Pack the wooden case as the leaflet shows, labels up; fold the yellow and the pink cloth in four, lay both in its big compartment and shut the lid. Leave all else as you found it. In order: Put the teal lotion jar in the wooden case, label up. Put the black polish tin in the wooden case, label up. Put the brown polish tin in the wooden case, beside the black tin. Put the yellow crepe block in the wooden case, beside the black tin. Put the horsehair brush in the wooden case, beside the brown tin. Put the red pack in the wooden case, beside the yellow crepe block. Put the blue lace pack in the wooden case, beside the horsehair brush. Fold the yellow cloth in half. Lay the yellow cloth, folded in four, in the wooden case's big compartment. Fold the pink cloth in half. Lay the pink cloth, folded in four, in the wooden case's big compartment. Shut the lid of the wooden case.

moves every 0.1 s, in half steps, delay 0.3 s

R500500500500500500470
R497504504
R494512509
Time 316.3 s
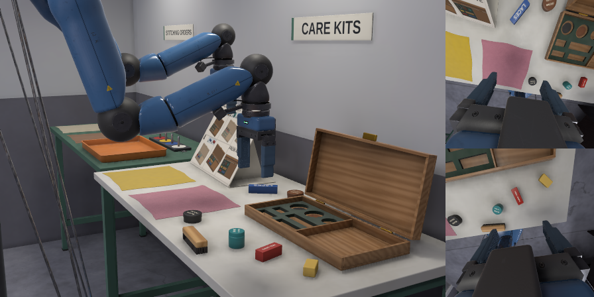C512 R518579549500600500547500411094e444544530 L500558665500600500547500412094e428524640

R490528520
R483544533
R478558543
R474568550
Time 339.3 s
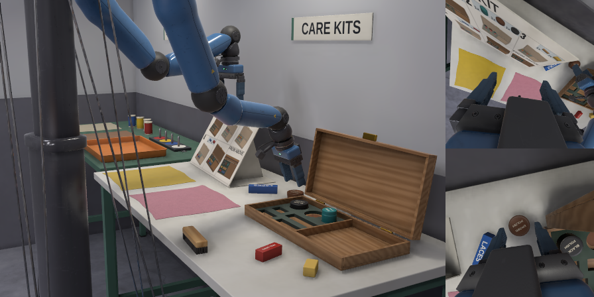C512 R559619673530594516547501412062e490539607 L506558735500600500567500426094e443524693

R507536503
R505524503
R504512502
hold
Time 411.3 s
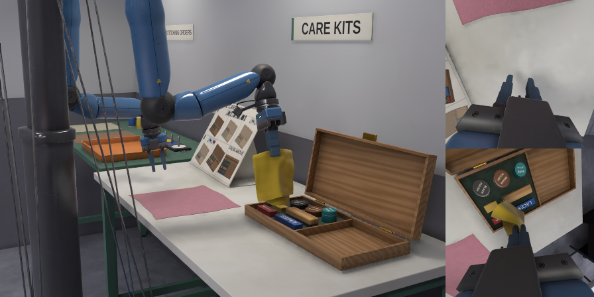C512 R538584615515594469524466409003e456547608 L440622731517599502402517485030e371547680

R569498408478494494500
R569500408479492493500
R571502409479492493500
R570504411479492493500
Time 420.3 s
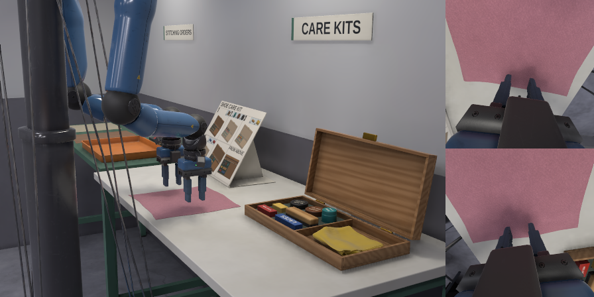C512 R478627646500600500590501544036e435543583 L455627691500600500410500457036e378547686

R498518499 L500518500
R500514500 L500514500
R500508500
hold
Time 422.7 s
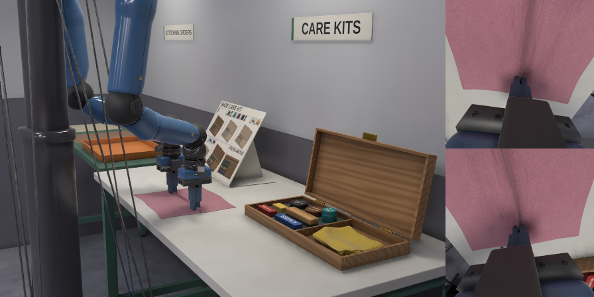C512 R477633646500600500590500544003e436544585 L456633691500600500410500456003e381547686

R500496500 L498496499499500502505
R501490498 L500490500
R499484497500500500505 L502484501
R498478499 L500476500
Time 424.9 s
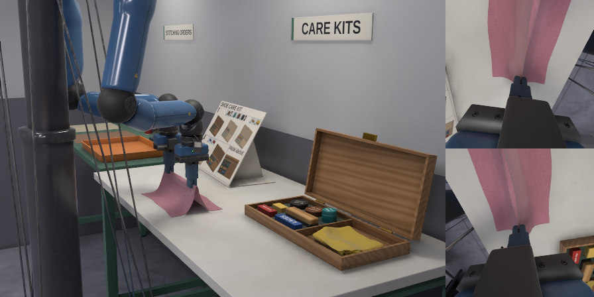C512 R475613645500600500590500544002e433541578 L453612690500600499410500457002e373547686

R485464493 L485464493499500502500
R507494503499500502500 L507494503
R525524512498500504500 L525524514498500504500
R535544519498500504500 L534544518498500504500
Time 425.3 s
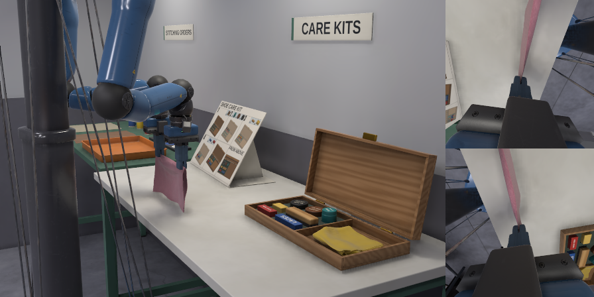C512 R467598641500600500590500544002e432538569 L445597687500600500410500457002e365546686

R538550518498500504500 L538550518498500504500
R538548518498500504500 L538548518498500504500
R538546518498500504500 L537544519498500504500
R538544518497500505500 L537544519498500504500
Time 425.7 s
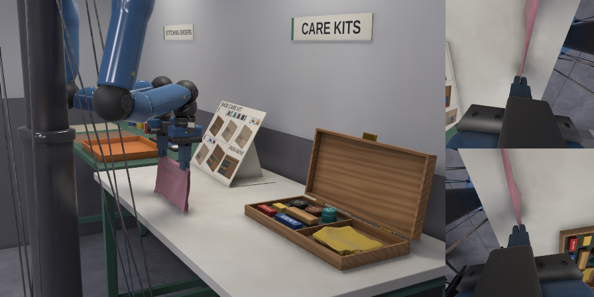C512 R471601643498600499590503544002e432540575 L449601689498600499410497457002e371547686

R538540518497500505500 L538542518498500504500
R538538518497500503500 L538540518497500505500
R538538518497500503500 L538538518497500505500
R539536520497500505500 L539536520497500505500
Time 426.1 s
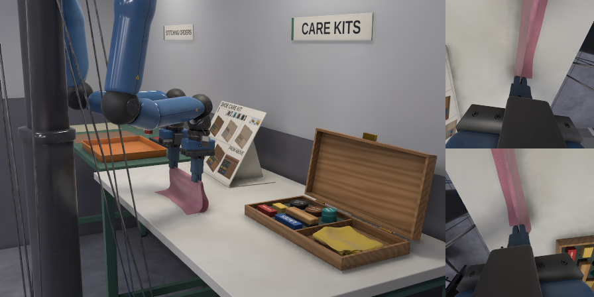C512 R480612647494600498590507544002e435544586 L458612693494600497410493457002e382547686

R539534520497502505500 L539534520497500505500
R540532518497500505500 L540532518498500504500
R540530518497500505500 L540528518498500504500
R542526519498500504500 L540526518498500504500
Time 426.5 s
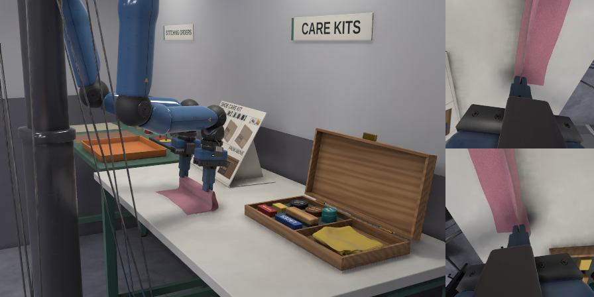C512 R488621652490599495589511544002e442546596 L466621697490599495411488457002e395546688

R542524519499500502500 L542524519498500504500
R540520518499500502500 L541520521
R534514516499500502500 L534514518499500502500
R525508512 L525508512
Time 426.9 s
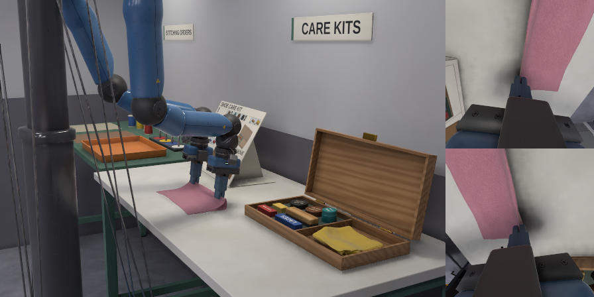C512 R497628656486599494589516543002e451547606 L475628701486599493411484457002e410541692

R513504506 L513502506
hold
R498498499
hold
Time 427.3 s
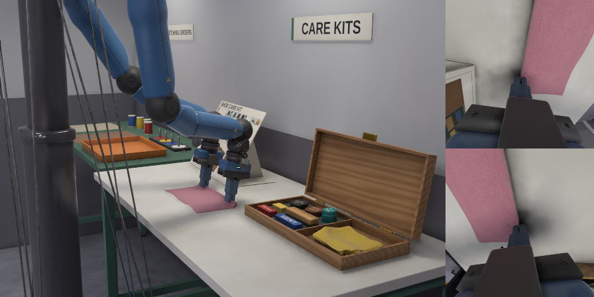C512 R505631659484598493589517543002e458547613 L483631705484598492411482457002e423535695

hold
R500500500500500500528 L500500500500500500528
hold
L500500500
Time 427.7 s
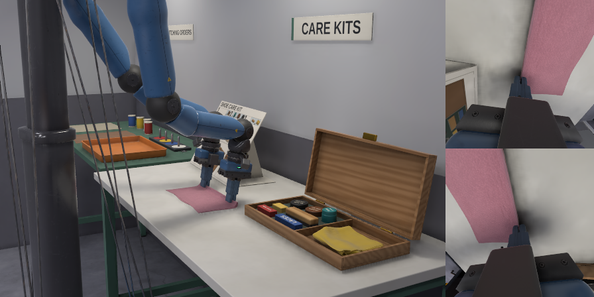C512 R505631660485599493589517543002e458547613 L483631705485599492411483457002e424535695

hold
hold
hold
hold
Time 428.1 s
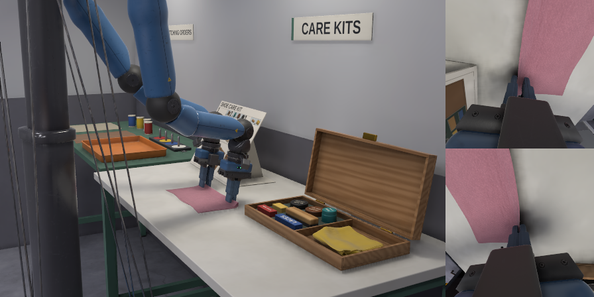C512 R505631660484599493589517543010e458547613 L483631705485598492411483457021e423535695

R504492502 L502494501
R507480503 L505484503
R512464508500498500500 L511470505
R514450509500496500500 L514458509
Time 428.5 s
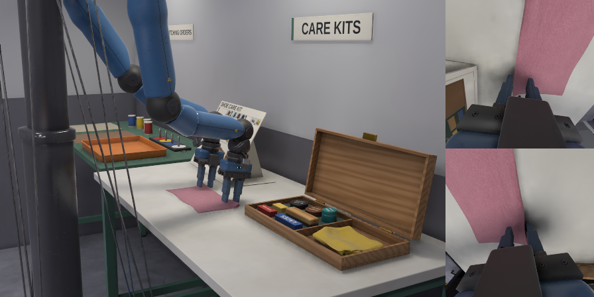C512 R505631660484599493589517543030e458547613 L483631705485599492411483457030e424535695

R506452511500486500500 L507460510498500499500
R494466513501474498500 L493474510495500497500
R485480513502466496500 L483490508493502497500
R480488510502464496500 L483502503493502497500
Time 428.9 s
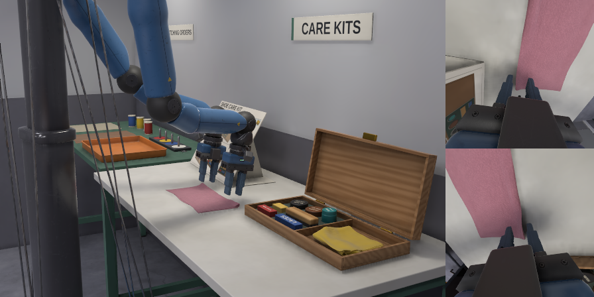C512 R508624661485599493588517544030e459546613 L485625706485599492411483457030e422535695

R478492510502464496500 L487508500
R478494510503464497500 L496504500498500499500
R478496510503466499500 L500500500
R480496510503466499500
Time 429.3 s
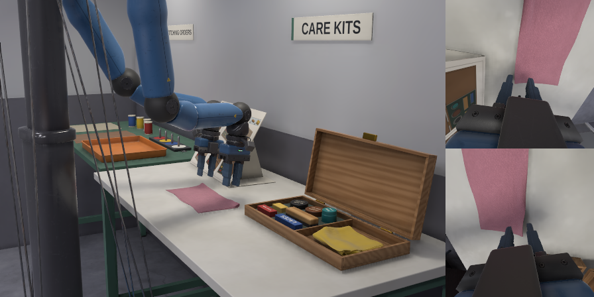C512 R505618664489599491576514564030e457547613 L483622707487598488410483459030e417538696

R479496512503464497500
R477494511503464497500
R476494509503466499500
R478496510504466500500
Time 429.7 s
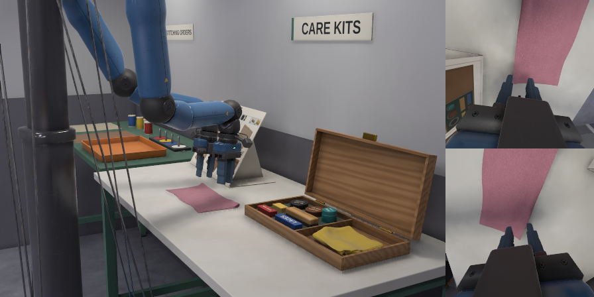C512 R500617666493599490556512582030e454547611 L482623708487598487410483459030e417538696

R477496511504464500500
R477496511504464500500
R477496511504466500500
R477494511504466500500
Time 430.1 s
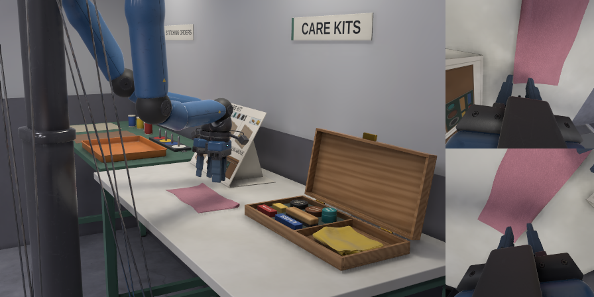C512 R495616669497600492532509594030e452547608 L482623708487598487410483459030e417538696

R477494511504464500500
R477496511504464500500
R477498511504466500500
R477498511504466502500
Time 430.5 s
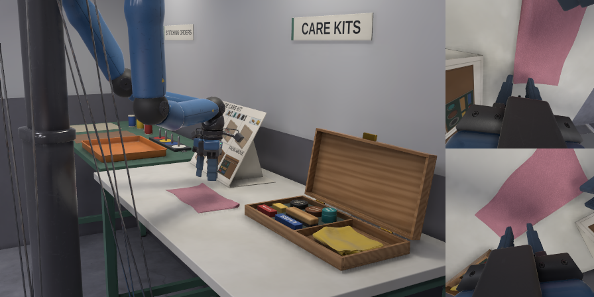C512 R490615671499600494505506600030e450547606 L482623708487598487410483459030e417538696

R477500511504466502500
R478506510504466502500
R481514507504472502500
R486520507502480501500
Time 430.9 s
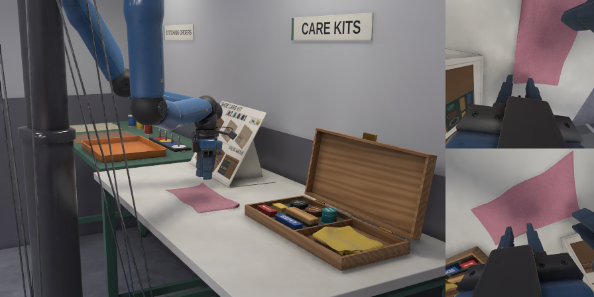C512 R485615674500600497478503597030e449547604 L482623708487598487410483459030e417538696

R492516503
R497506501500498500500
R500502500
hold
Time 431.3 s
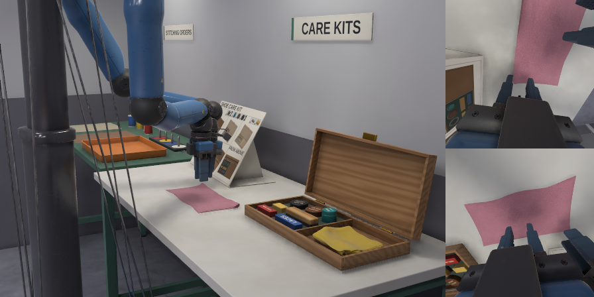C512 R481618676500600499457501590030e449547604 L482623708487598487410483459030e417538696

hold
R500510500502498501521
R502522501
R503532499500498500500
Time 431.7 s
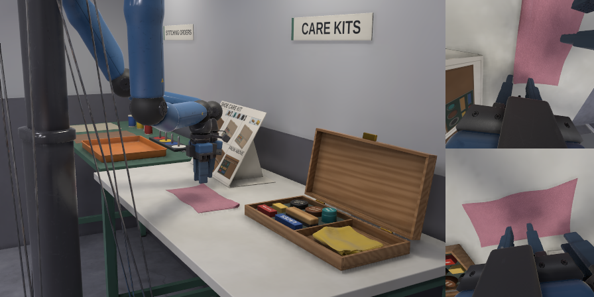C512 R481619676500600499457501590030e449547604 L482623708487598487410483459030e417538696

R504536502501498498500
R502534501
R500530500
R500528500
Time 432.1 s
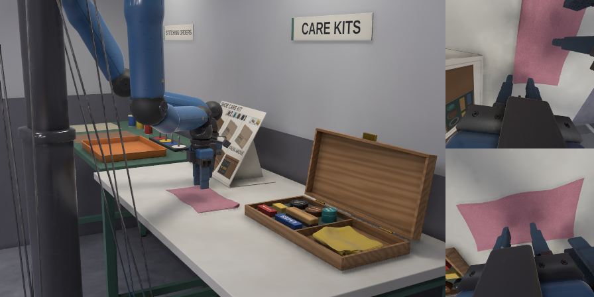C512 R481624676500600500455500589050e450547605 L482623708487598487410483459030e417538696

R500524500
R500518500
R500512500
R500506500
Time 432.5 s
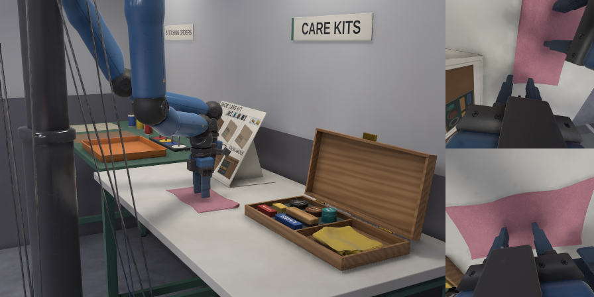C512 R481631676500600500455500589051e450547606 L482623708487598487410483459030e417538696

hold
hold
R498504499500500500495
hold
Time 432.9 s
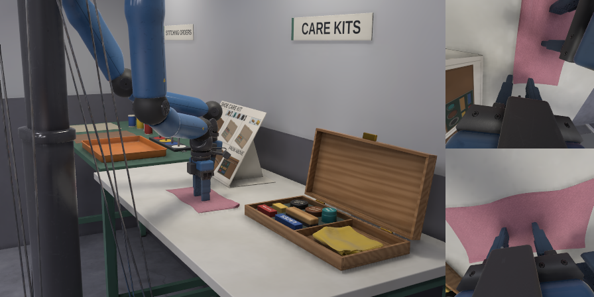C512 R481633676500600500455500589051e451547607 L482623708487598487410483459030e417538696

hold
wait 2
R500504500499500502495
hold
R501504498500500500495
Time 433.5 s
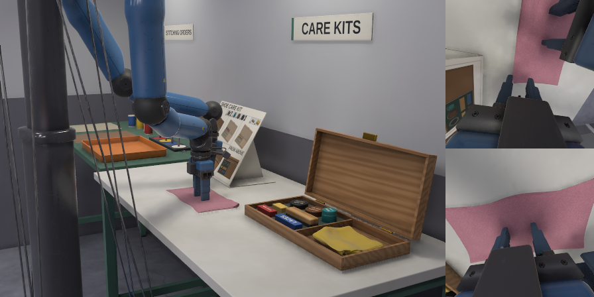C512 R481633676501600500455500589046e451547607 L482623708487598487410483459030e417538696

hold
R499504497500500500495
hold
R498504499500500500495
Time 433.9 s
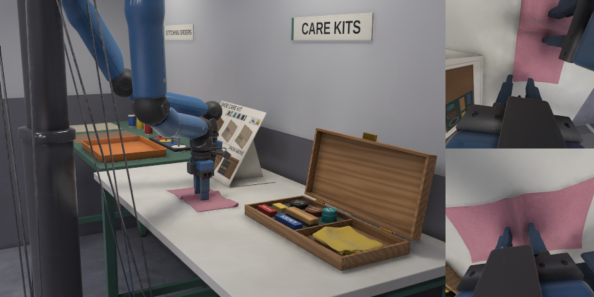C512 R481633676500600500455500589037e451547607 L482623708487598487410483459030e417538696

hold
R499504497500500500495
hold
R498504499499500502495
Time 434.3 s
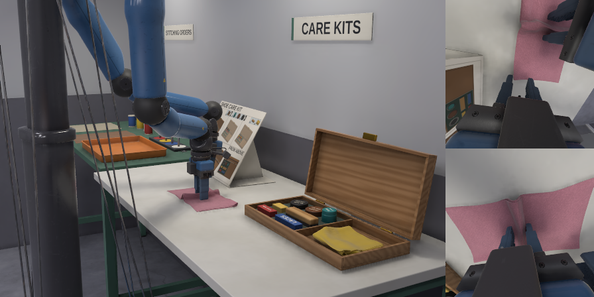C512 R481633676500600500455500589027e451547607 L482623708487598487410483459030e417538696

hold
R501504498500500500495
hold
R499504497500500500496
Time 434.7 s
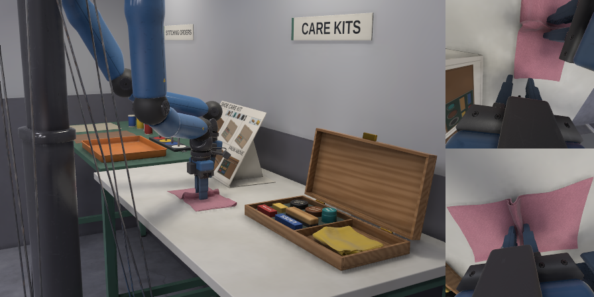C512 R481633676500600500455500589018e451547607 L482623708487598487410483459030e417538696

hold
R499504497500500500497
hold
R499504497499500502497
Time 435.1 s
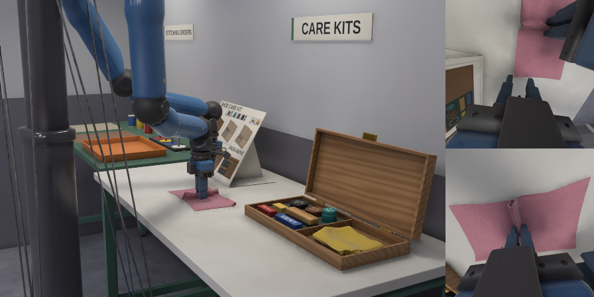C512 R481633676500600501455500589010e451547607 L482623708487598487410483459030e417538696

hold
hold
hold
R499498497
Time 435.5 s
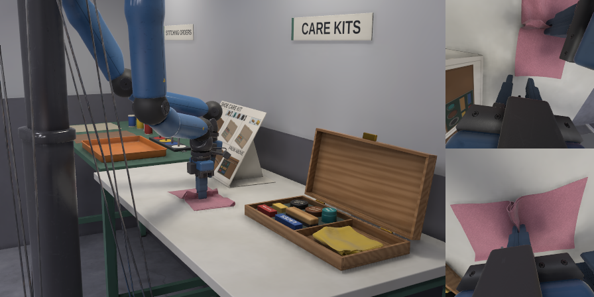C512 R481633676500600501455499589003e451547607 L482623708487598487410483459030e417538696

R499492497500500500505
R500480500
R500470500
R498464499
R500462500
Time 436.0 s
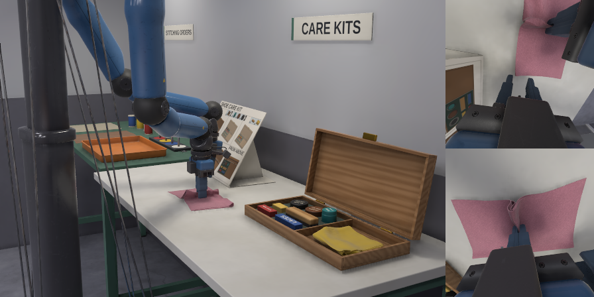C512 R481632676500600501455499589003e450547607 L482623708487598487410483459030e417538696

R500474500
R500490500
hold
hold
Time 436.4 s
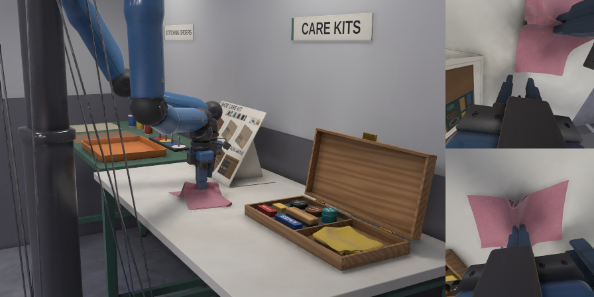C512 R481624676500600501455499589003e450547605 L482623708487598487410483459030e417538696

hold
R500486500
R500470500
R500450500
R498434499
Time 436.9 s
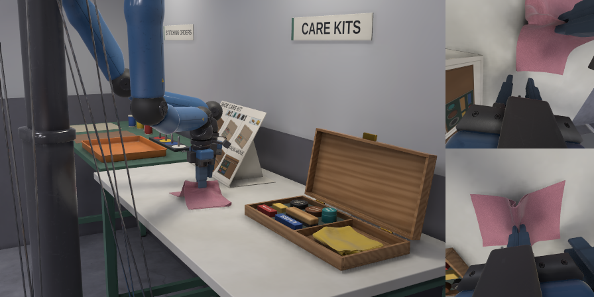C512 R481624676500600501455499589003e449547604 L482623708487598487410483459030e417538696

R498426499
R502424496
R514426489502504501500
R531436477505512504500
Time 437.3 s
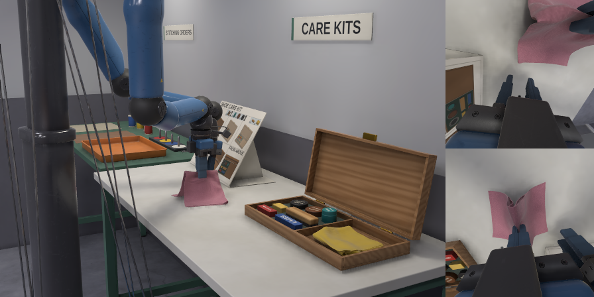C512 R481613676500600501455499589003e449547603 L482623708487598487410483459030e417538696

R554452459510520507500
R572468445515528507500
R579480439517530506500
R581482438518530504500
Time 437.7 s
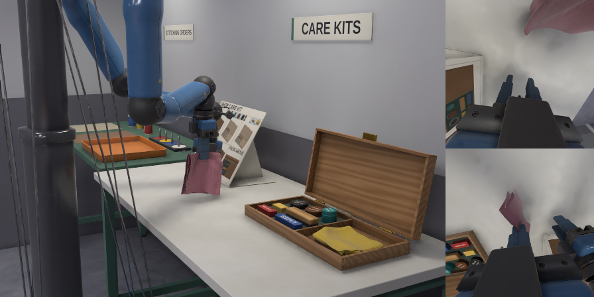C512 R485597673499600503459497591003e448547602 L482623708487598487410483459030e417538696

R581482438517530501500
R583482439517532501500
R583482439517532501500
R581482439515530500500
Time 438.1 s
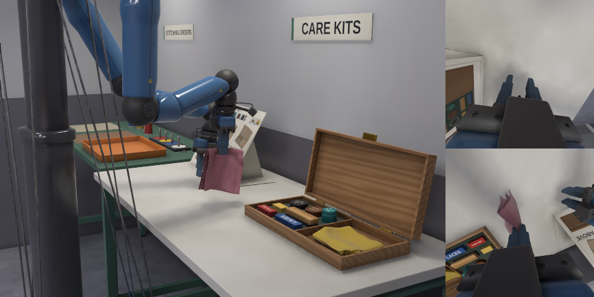C512 R501591660495599517480483596003e444547600 L482623708487598487410483459030e417538696

R584480438516530499500
R584480438516530499500
R582480437516530499500
R583478435515530496500
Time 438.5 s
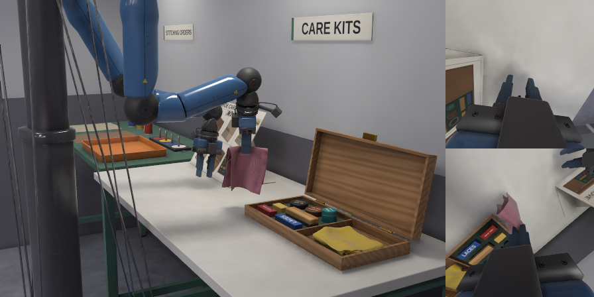C512 R519587647500595530503470595003e446547604 L482623708487598487410483459030e417538696

R583480435516532494500
R583482435516532494500
R584486433514532493500
R586490434512532492500
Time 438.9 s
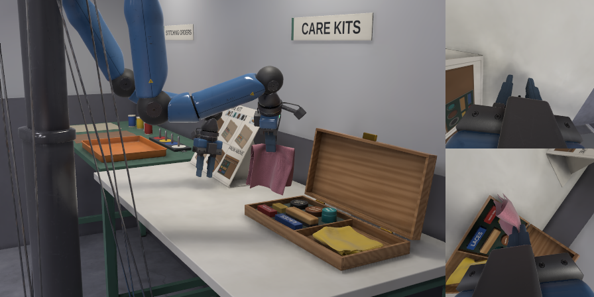C512 R538582633509591541523458588003e455547606 L482623708487598487410483459030e417538696

R586494434513532491500
R584498433513532491500
R585504431511532490500
R586510429512532488500
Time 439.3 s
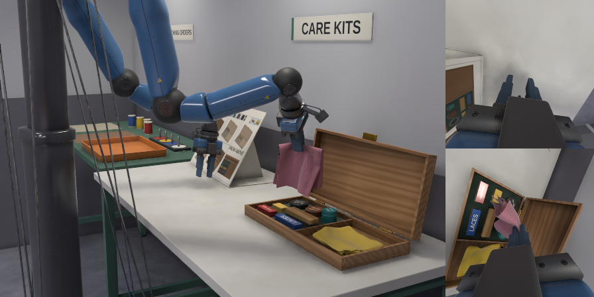C512 R557579618524585548541447574003e465546603 L482623708487598487410483459030e417538696

R585514431510532487500
R585518431509534486500
R584522433509534486500
R581528434509532486500
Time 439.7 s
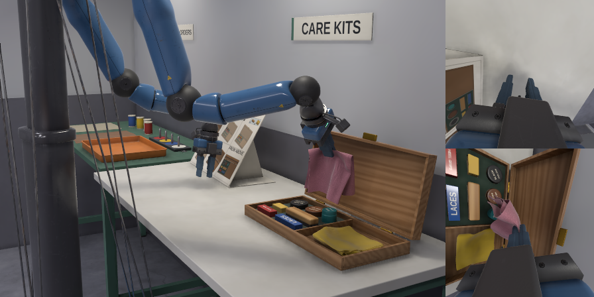C512 R576580603542577548552436557003e475543598 L482623708487598487410483459030e417538696

R572536439506528487500
R557544449502524490500
R520554465497514501500
R483558479493506510500
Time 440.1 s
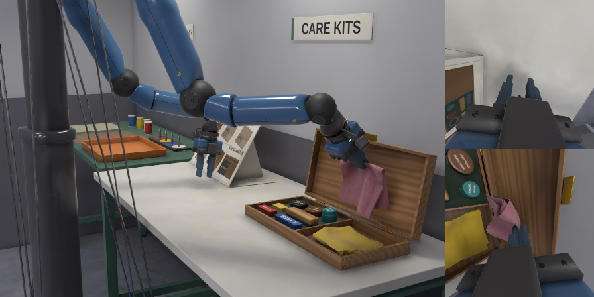C512 R594585588560569541557427538003e485539592 L482623708487598487410483459030e417538696

R460552482492502512500
R452546480493500515500
R453542478492500516500
R453542478491500515500
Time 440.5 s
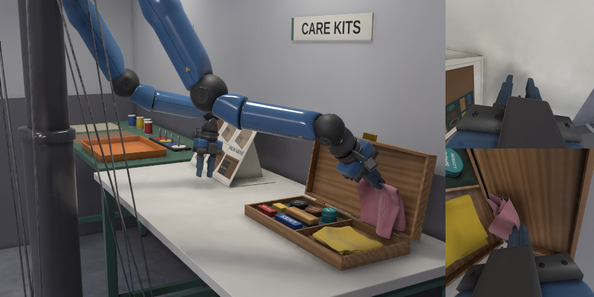C512 R600596579564569533561428532003e490536589 L482623708487598487410483459030e417538696

R454542476491500515500
R457540478492500516500
R459540479492500518500
R457540478492500518500
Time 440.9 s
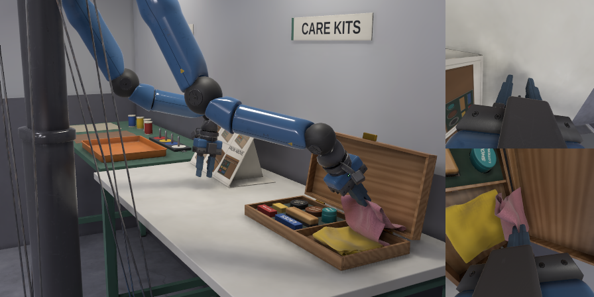C512 R589606574556577529569437536003e486538589 L482623708487598487410483459030e417538696

R457540478492500518500
R459538479490500517500
R461536480490500517500
R462532482492500516500
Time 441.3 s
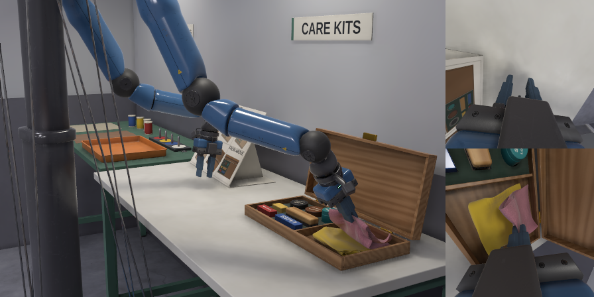C512 R580615569546586524576448540003e485538588 L482623708487598487410483459030e417538696

R467526485494500513500
R475518486496500509500
R485510493497500505500
R496502498
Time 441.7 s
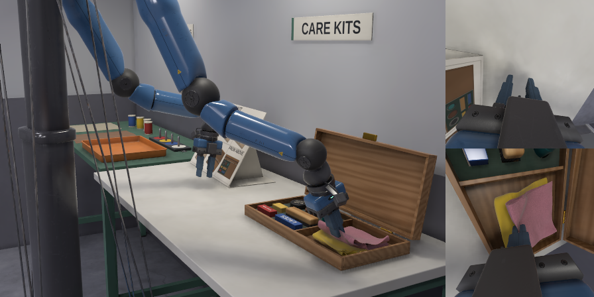C512 R571624564534592518582461543003e485538587 L482623708487598487410483459030e417538696

hold
hold
hold
R500500500500500500521
